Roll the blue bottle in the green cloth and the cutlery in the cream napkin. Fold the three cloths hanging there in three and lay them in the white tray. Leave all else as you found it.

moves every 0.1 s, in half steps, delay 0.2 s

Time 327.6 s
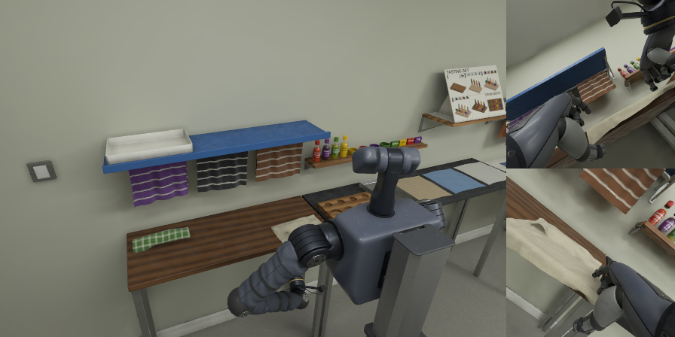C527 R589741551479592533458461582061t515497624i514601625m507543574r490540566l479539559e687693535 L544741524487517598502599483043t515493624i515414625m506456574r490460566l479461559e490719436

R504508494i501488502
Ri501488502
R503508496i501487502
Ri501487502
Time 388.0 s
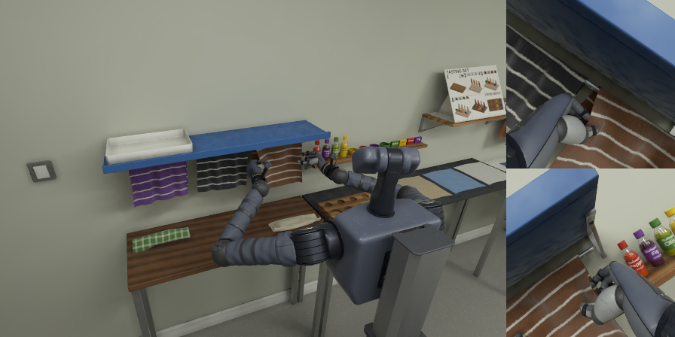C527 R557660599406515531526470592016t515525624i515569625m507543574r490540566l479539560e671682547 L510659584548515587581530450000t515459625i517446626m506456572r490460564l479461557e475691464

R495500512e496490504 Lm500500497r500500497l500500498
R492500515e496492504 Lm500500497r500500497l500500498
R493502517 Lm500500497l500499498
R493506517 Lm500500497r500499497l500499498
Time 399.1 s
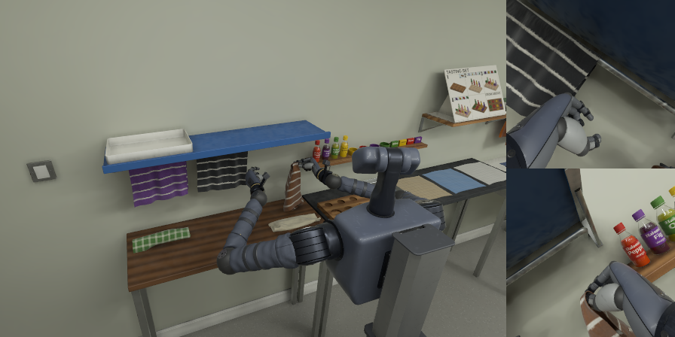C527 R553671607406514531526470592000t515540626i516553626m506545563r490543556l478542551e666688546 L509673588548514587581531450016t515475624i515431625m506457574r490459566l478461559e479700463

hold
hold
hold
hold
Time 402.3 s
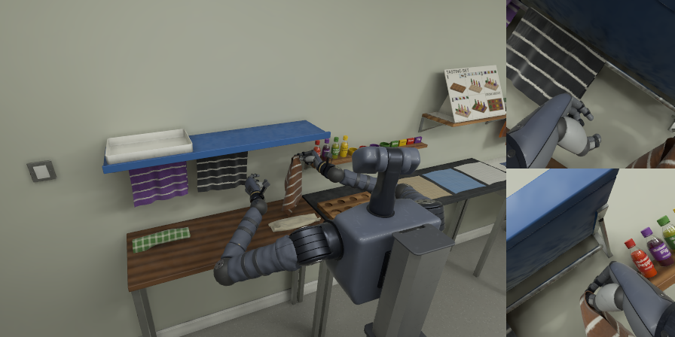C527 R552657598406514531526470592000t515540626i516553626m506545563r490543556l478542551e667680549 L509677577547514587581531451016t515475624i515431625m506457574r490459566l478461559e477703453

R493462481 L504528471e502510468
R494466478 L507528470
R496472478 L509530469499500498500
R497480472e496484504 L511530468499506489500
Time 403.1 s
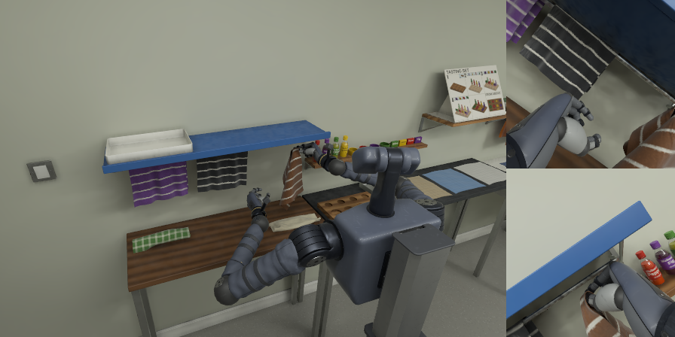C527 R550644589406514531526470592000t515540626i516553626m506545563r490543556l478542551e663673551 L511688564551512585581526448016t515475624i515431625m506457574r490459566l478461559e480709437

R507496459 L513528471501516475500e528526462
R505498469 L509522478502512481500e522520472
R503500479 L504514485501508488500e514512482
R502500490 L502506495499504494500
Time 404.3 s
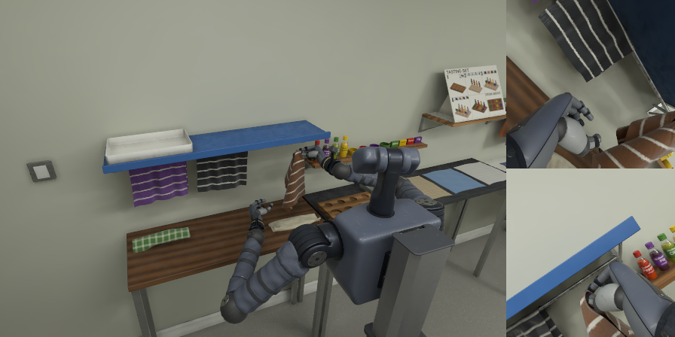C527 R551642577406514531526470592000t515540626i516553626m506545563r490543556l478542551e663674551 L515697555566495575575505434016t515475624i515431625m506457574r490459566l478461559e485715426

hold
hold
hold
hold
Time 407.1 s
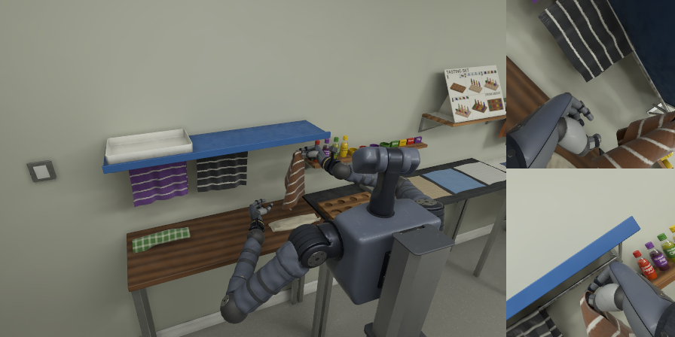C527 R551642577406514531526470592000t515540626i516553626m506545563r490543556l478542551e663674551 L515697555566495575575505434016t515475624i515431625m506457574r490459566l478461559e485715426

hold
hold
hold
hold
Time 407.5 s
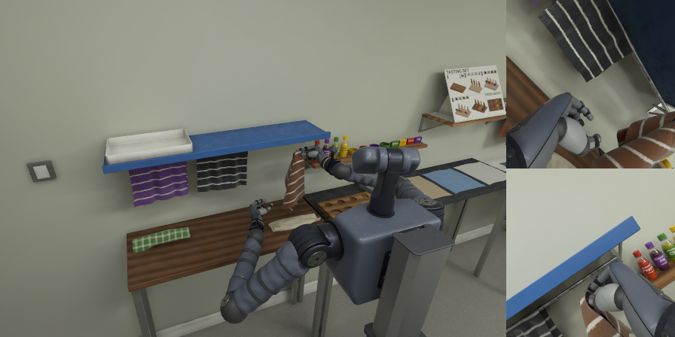C527 R551642577406514531526470592000t515540626i516553626m506545563r490543556l478542551e663674551 L515697555566495575575505434016t515475624i515431625m506457574r490459566l478461559e485715426

hold
hold
hold
hold
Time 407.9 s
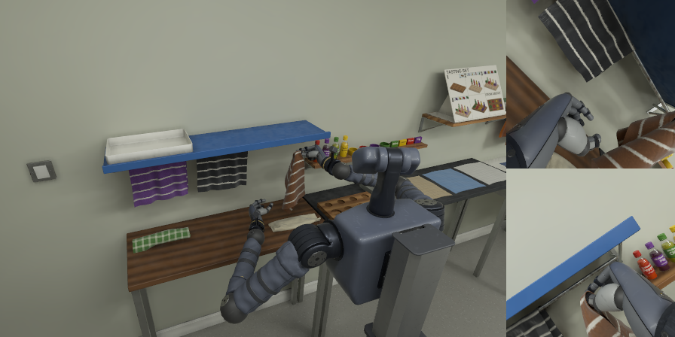C527 R551642577406514531526470592000t515540626i516553626m506545563r490543556l478542551e663674551 L515697555566495575575505434016t515475624i515431625m506457574r490459566l478461559e485715426

hold
L503502505500508500500
L505504515499516498500
L505506524499522498500
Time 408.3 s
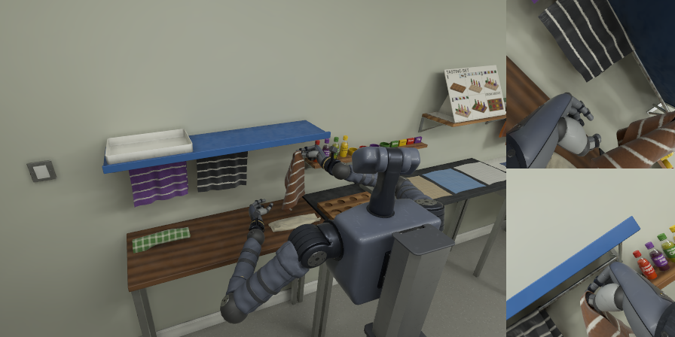C527 R551642577406514531526470592000t515540626i516553626m506545563r490543556l478542551e663674551 L515697555567495574574505433016t515475624i515431625m506457574r490459566l478461559e485715426

L505506529499528498500
L507506528498530496500
L507506528498530496500
L508508530499530498500
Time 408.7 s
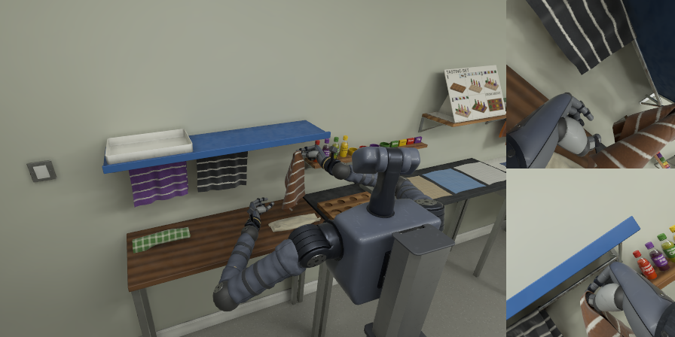C527 R551642577406514531526470592000t515540626i516553626m506545563r490543556l478542551e663674551 L517698560579494561561503421016t515475624i515431625m506457574r490459566l478461559e479708433

L509508531499530498500
L507506532499530498500
L508506530497528499500e490464561
L506504522497522499500e494472547
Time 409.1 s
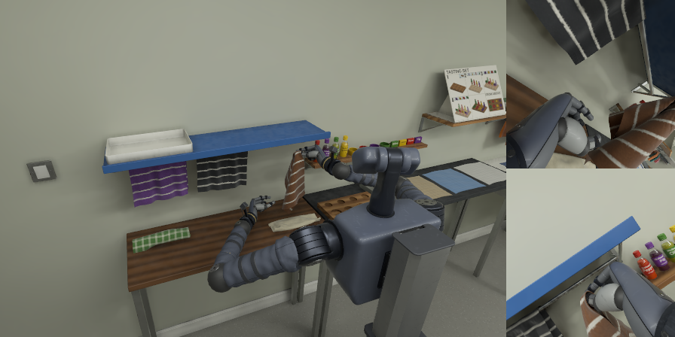C527 R551642577406514531526470592000t515540626i516553626m506545563r490543556l478542551e663674551 L520700566591492541541501409016t515475624i515431625m506457574r490459566l478461559e474700444

L504502513499516498500
L503502505500508500500
hold
hold
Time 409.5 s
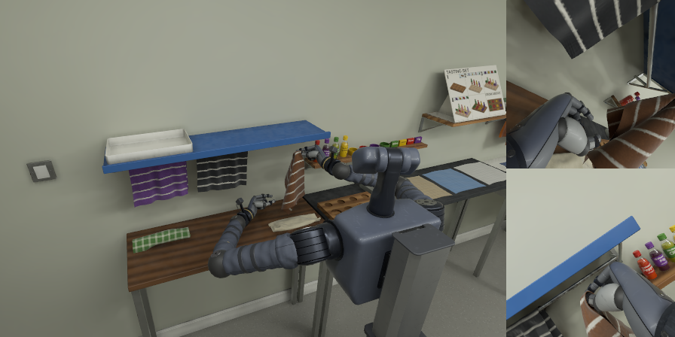C527 R551642577406514531526470592000t515540626i516553626m506545563r490543556l478542551e663674551 L521700569596492527527500404016t515475624i515431625m506457574r490459566l478461559e473695455

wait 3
L506498504503502501500
L511496508505506502500
L517494512509512500500t501495499i500504499m500500499r500500499
L520496513512514501500t501497500i500503500m500499500r500501500
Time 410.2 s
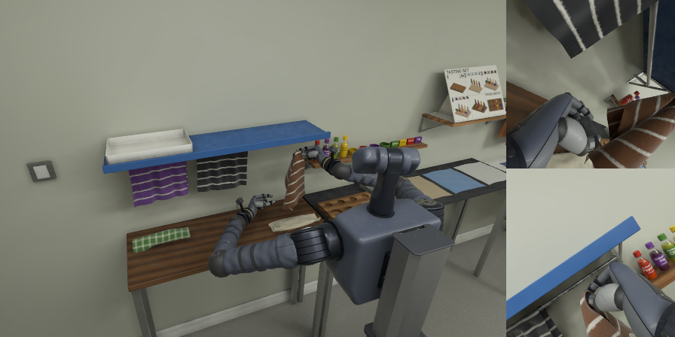C527 R551642577406514531526470592000t515540626i516553626m506545563r490543556l478542551e663674551 L522700569596492526526501404016t515475624i515431625m506457574r490459566l478461559e473695456

L524496513513514503500i500502500
L524494513513516503500t500495499i500504499m500500498r500500498l501500498
L522496514513516503500t500501500i499500500m500500501r500500501l501500500
L521496512513516503500t500497499i500503499m500500499r500500499
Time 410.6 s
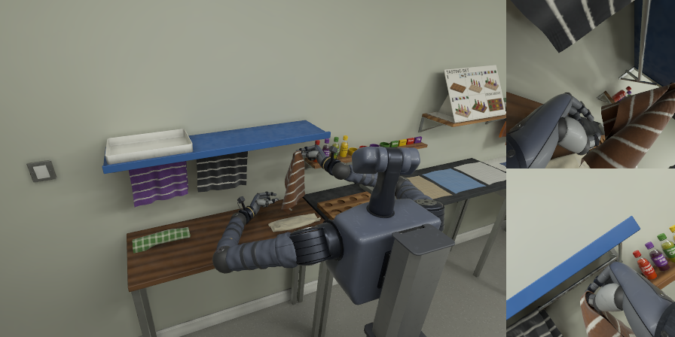C527 R551642577406514531526470592000t515540626i516553626m506545563r490543556l478542551e663674551 L526699572598491516517509402012t515472624i515434625m506456574r490460566l478461559e476696462

L523496511510512502500t500500501i500500501m500500502r500500501
L525498506507508501500t500500501m500500501
L524498499t500496499i500504499m500500499r500500499l500500499
L524498495t500499500i500501500m499500500r500500501l500500501
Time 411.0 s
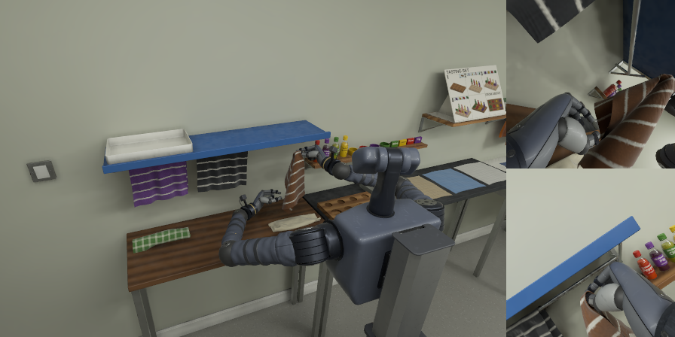C527 R551642577406514531526470592000t515540626i516553626m506545563r490543556l478542551e663674551 L530699574600492505506517402009t515470623i515436625m506456573r490460565l479461559e481697471

L525498492500500500500t500495499i500505499m500500499r500500499l500500499
L525498492t500501501i500500501m500500501r500500501l500500501
L524500495t500499500i500502500
L525500497t500503501i500498501
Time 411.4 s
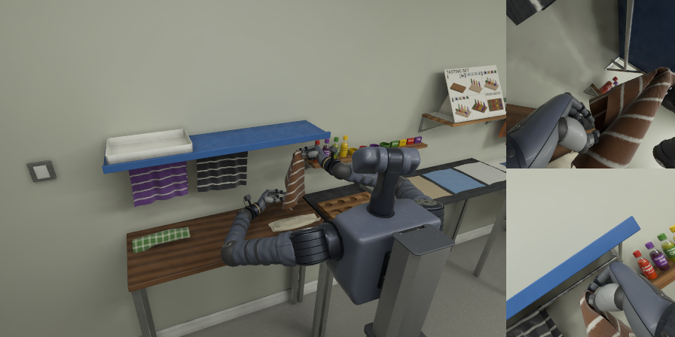C527 R551642577406514531526470592000t515540626i516553626m506545563r490543556l478542551e663674551 L536698573600492502504520402006t515468624i515438625m506457573r490460566l479461559e482698471

L520500499t500501500i500499500
L513500500
L506500499
hold
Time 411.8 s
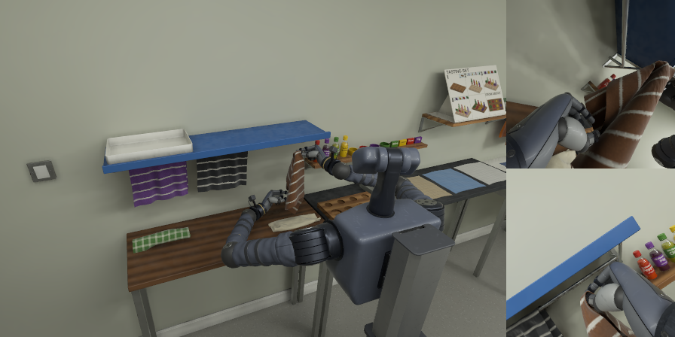C527 R551642577406514531526470592000t515540626i516553626m506545563r490543556l478542551e663674551 L541698572600492502503520402006t515468624i516438625m506456574r490460566l479461560e482699471

hold
hold
hold
hold
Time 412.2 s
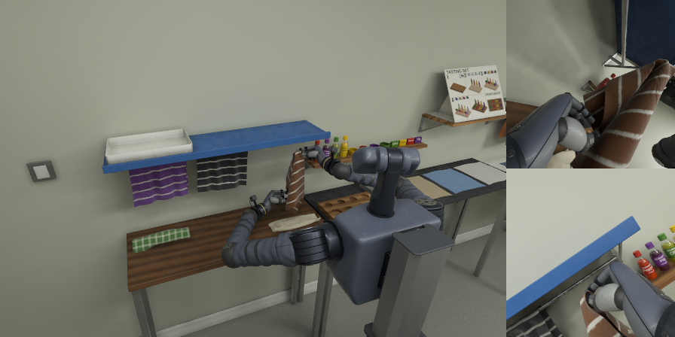C527 R551642577406514531526470592000t515540626i516553626m506545563r490543556l478542551e663674551 L542698572600492502504520402007t515469624i516438625m506456574r490460566l479461560e482699471

hold
hold
hold
hold
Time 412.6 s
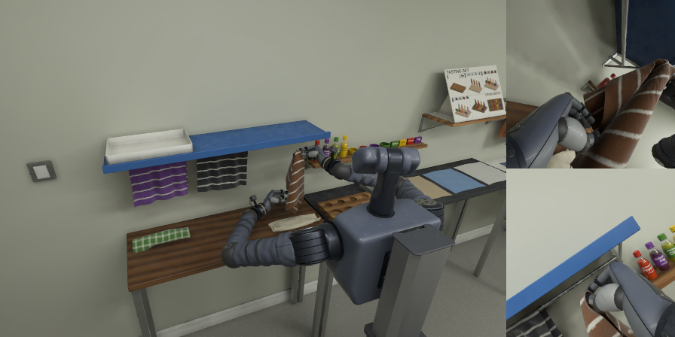C527 R551642577406514531526470592000t515540626i516553626m506545563r490543556l478542551e663674551 L542698572600492502504520402007t515469624i516438625m506456574r490460566l479461560e482699471

hold
hold
L498498496
L496494496497496499500
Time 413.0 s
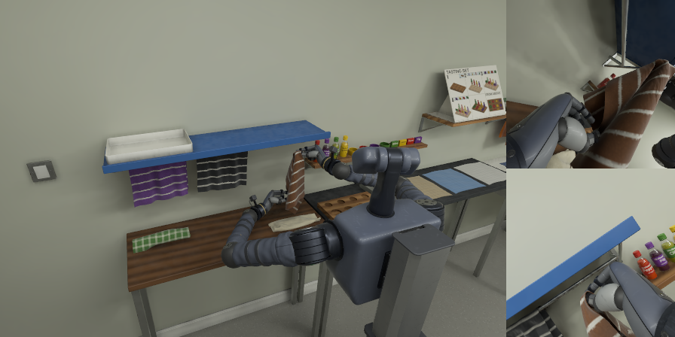C527 R551642577406514531526470592000t515540626i516553626m506545563r490543556l478542551e663674551 L542698572600492502504520402007t515469624i516438625m506456574r490460566l479461560e482699471

L492492493496492500500
L491488491494492501500
L495486494495494498500
L497484499497496499500
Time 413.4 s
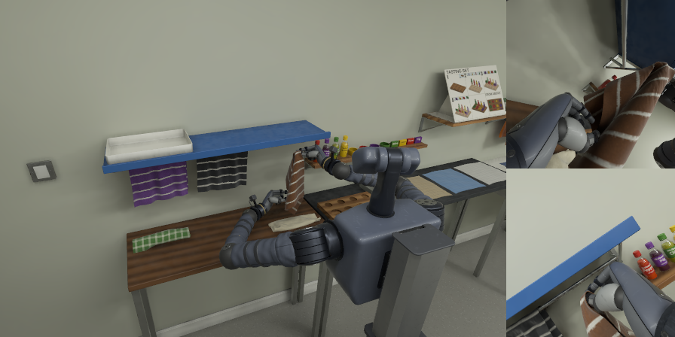C527 R551642577406514531526470592000t515540626i516553626m506545563r490543556l478542551e663674551 L541697571600492506507517402007t515469624i516438625m506456574r490460566l479461560e481698468

L500484500
L500482500
L503484501
L505488502
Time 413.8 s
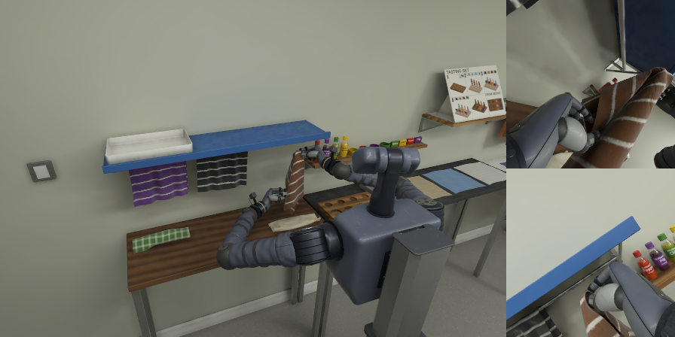C527 R551642577406514531526470592000t515540626i516553626m506545563r490543556l478542551e663674551 L540694571599492508510515402007t515469624i516438625m506456574r490460566l479461560e478697466

L511494504
L515498504
L518500505
L516500505
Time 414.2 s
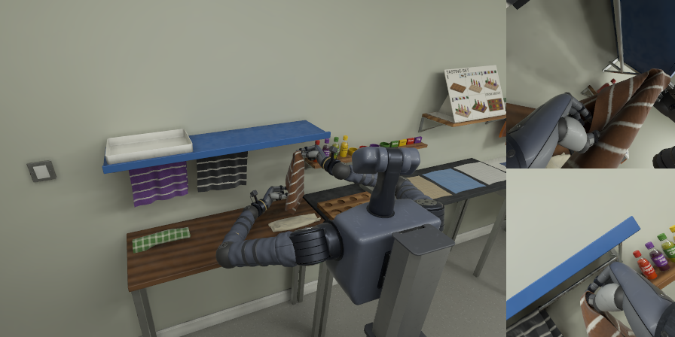C527 R551642577406514531526470592000t515540626i516553626m506545563r490543556l478542551e663674551 L542691572599492508510515402007t515469624i516438625m506456574r490460566l479461560e478695467

L515502504
L513508503
L510512502
L507514501
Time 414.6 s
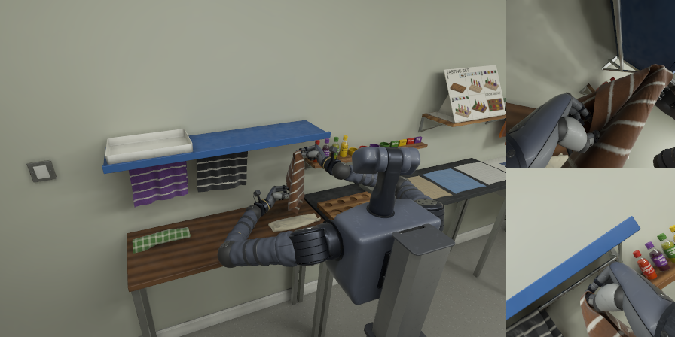C527 R551642577406514531526470592000t515540626i516553626m506545563r490543556l478542551e663674551 L545691572599492508510515402007t515469624i516438625m506456574r490460566l479461560e479696469

L505512502
L503508501
L500504500
hold
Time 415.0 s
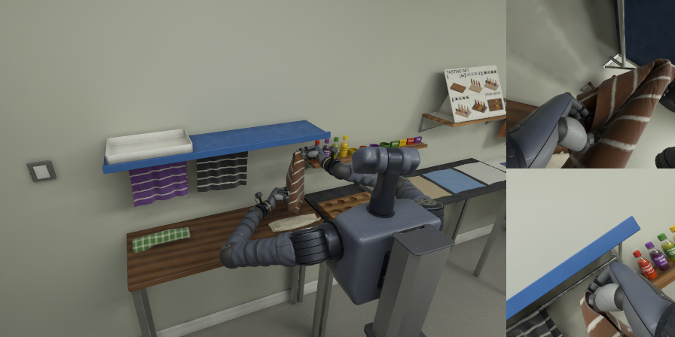C527 R551642577406514531526470592000t515540626i516553626m506545563r490543556l478542551e663674551 L547694573599492508510515402007t515469624i516438625m506456574r490460566l479461560e481698469

hold
hold
hold
hold
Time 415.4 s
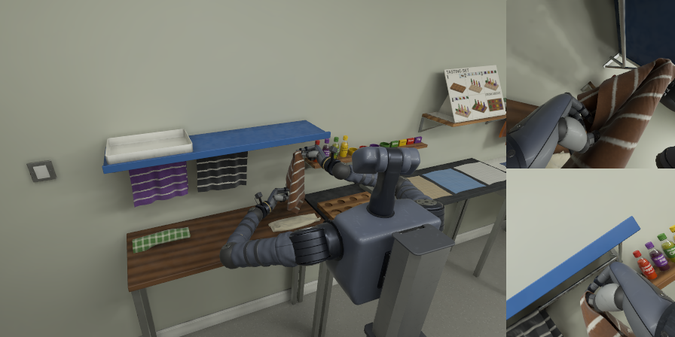C527 R551642577406514531526470592000t515540626i516553626m506545563r490543556l478542551e663674551 L547695573599492508510515402007t515469624i516438625m506456574r490460566l479461560e481698469

hold
hold
hold
hold
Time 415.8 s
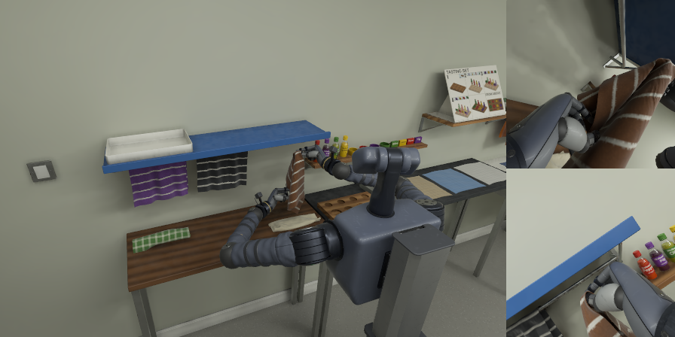C527 R551642577406514531526470592000t515540626i516553626m506545563r490543556l478542551e663674551 L547695573599492508510515402007t515469624i516438625m506456574r490460566l479461560e481698469

hold
L504504498
L505508497497498499500t500498500i500502500
L505508497t500497499i500503499r500500499l500500499
L504506498500500500500t500492498i501507498m500500497r500500497l500500497
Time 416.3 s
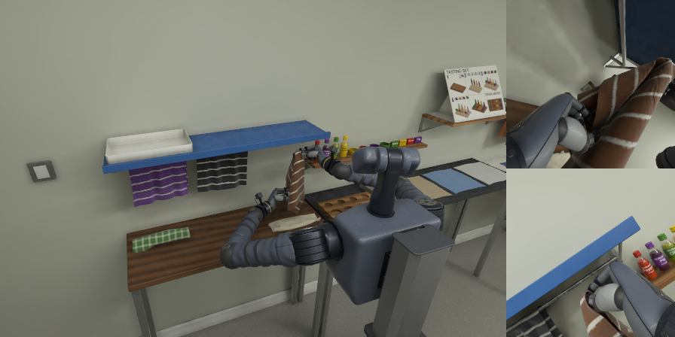C527 R551642577406514531526470592000t515540626i516553626m506545563r490543556l478542551e663674551 L547695573599492509510515402007t515469624i516438625m506456574r490460566l479461560e481698469

Li501507498l501500497
Lt500502501i500498501m500500501r500500501l500500501
Lt500500501i500500501m500500501r500500501l500500501
Lt500505502i499495502m500500502r500500502l500500502
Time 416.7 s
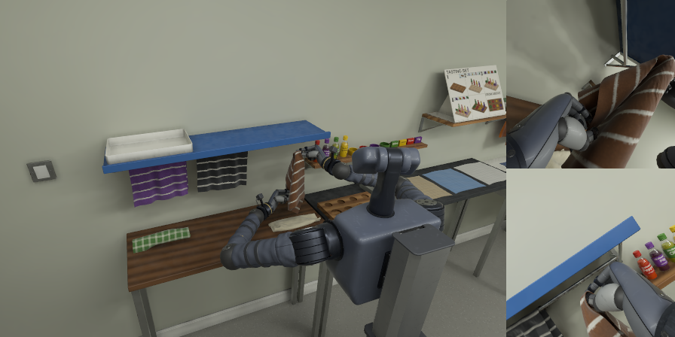C527 R551642577406514531526470592000t515540626i516553626m506545563r490543556l478542551e663674551 L548696573599492509510515402000t515462622i517445623m506456572r490460563l479461557e481699469

Lt500498499i500503499
Lt500500501i500501501m500500501
Lt500497499i500503499
Lt500494498i501505498m500500497r500499498l500500498
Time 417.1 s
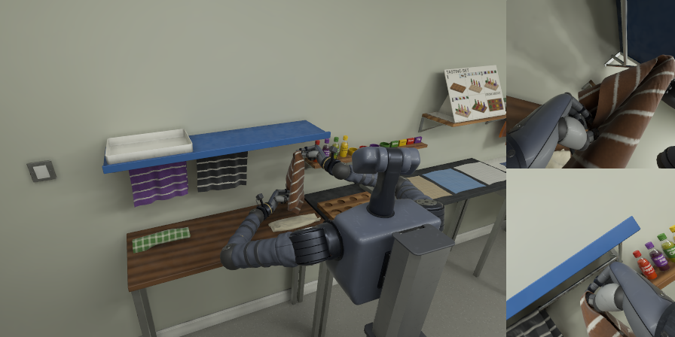C527 R551642577406514531526470592000t515540626i516553626m506545563r490543556l478542551e663674551 L548696573599492509510515402000t515464624i516443625m506456574r490460566l479461559e481699469

Lt500499500i500502500m499500500r499500500l500500501
Lt500497499i500504499m500500499r500500499l500500499
Lt500500502i500500502m500500502r500500501l500500501
Lt500499501i500502501r500500501
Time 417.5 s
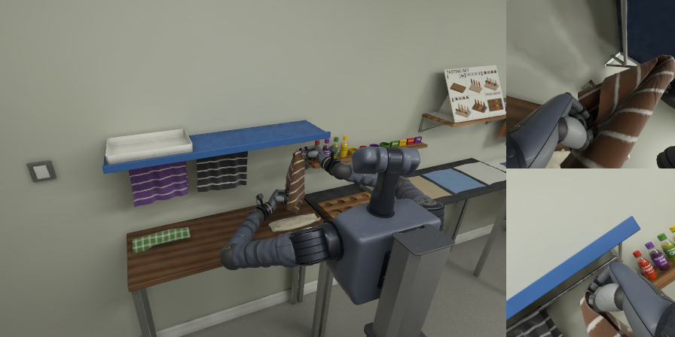C527 R551642577406514531526470592000t515540626i516553626m506545563r490543556l478542551e663674551 L548696573599492509510515402000t515461623i517446624m506456572r490460565l479461558e481699469

Lt500498501i500502501
Lt500495500i501506499
Lt500494500i501506498
Lt500493499i501506498
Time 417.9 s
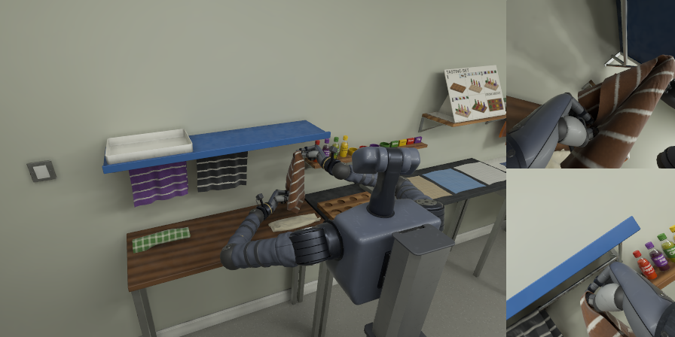C527 R551642577406514531526470592000t515540626i516553626m506545563r490543556l478542551e663674551 L548696573599492509510515402000t515461625i516446626m506456574r490460566l478461559e481699469

Lt500495499i500504499
Lt501492497i501508498m500500498r500500499l501500499
Lt501489496i502512496m500500497r500500497l501500497
Lm500500497
Lm500500497r500500497
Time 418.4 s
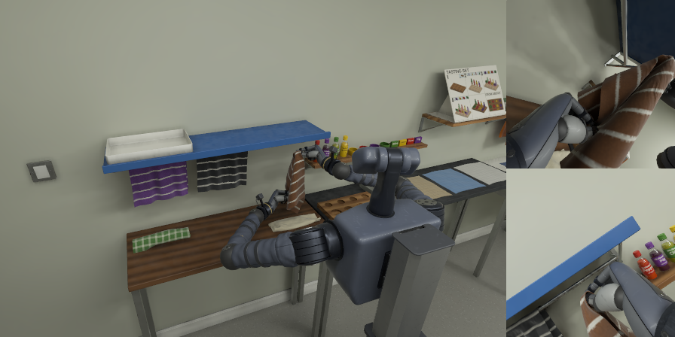C527 R551642577406514531526470592000t515540626i516553626m506545563r490543556l478542551e663674551 L548696573599492509510515402000t515460626i516447626m506456574r490460566l478461559e481699469

Lm500500497r500500497l501500498
Lm500500497l501499498
Lm500500497r500500497l500499498
Lm500500497r500500497l500500498
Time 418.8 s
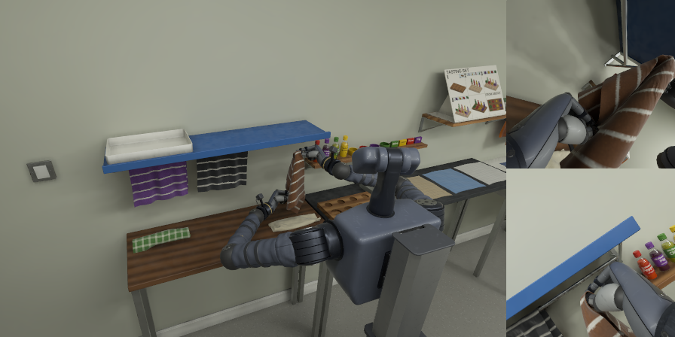C527 R551642577406514531526470592000t515540626i516553626m506545563r490543556l478542551e663674551 L548696573599492509510515402000t515460625i517448626m506456570r490460562l479461556e481699469

Lm500500497l500500498
Lm500500497r500499498l500499498
Lm500500497r500499498l500499498
L491498500500498500500m500499498
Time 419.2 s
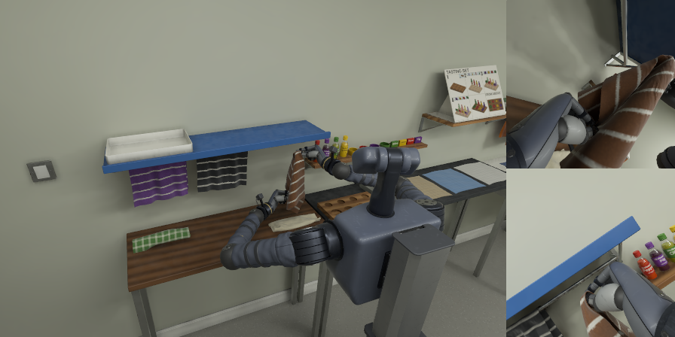C527 R551642577406514531526470592000t515540626i516553626m506545563r490543556l478542551e663674551 L548696573599492509510515402000t515460625i517448626m506456566r490460559l479460553e481699469

L479496499r500499499l500499499
L468494498501496502500m500499499
L459490498501494502500r499499499
L455486495501492502500r499499499
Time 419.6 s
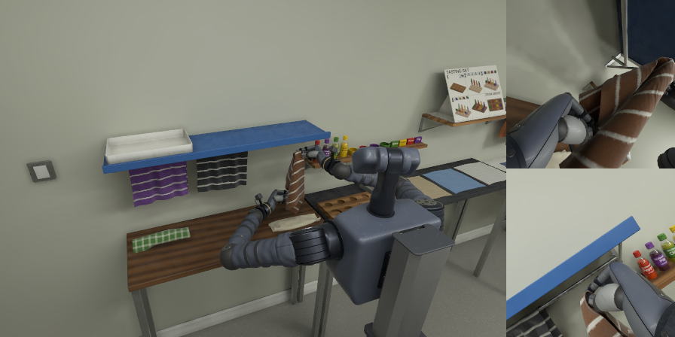C527 R551642577406514531526470592000t515540626i516553626m506545563r490543556l478542551e663674551 L546696573599492510511515402000t515460625i517448626m506456563r490459557l478459552e481699468

L454484493500488504500r499498499
L455484491500484504500
L457482490500482504500
L459480489501480506500
